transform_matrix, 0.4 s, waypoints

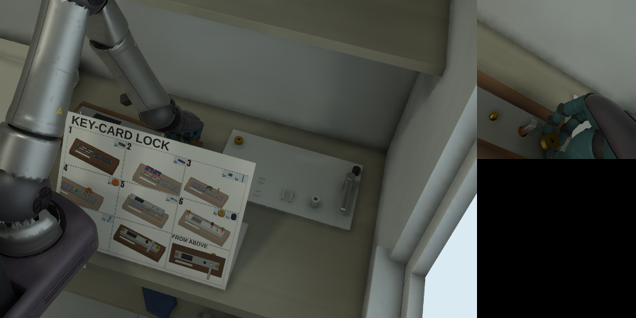R 519 -46 887, -1 0 -100, 100 -2 -1, 9, tips 12 34 123, 30 60 125, 4 57 123, -10 43 56, -22 42 51. Base. Camera -358 -563 1938, 63 26 -73, 46 -88 9
matrix: 0.020 1.000 -0.006 0.519 1.000 -0.020 -0.001 -0.046 -0.001 -0.006 -1.000 0.887; gripper: 0.009; thumb: 0.012 0.034 0.123; index: 0.030 0.060 0.125; middle: 0.004 0.057 0.123; ring: -0.010 0.043 0.056; little: -0.022 0.042 0.051
base: 0.000 0.000 0.000

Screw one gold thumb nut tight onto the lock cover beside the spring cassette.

matrix: 0.026 1.000 -0.006 0.519 1.000 -0.026 -0.001 -0.045 -0.002 -0.006 -1.000 0.888; gripper: 0.000; thumb: 0.029 0.071 0.103; index: 0.020 0.042 0.116; middle: 0.006 0.046 0.117; little: -0.021 0.042 0.051
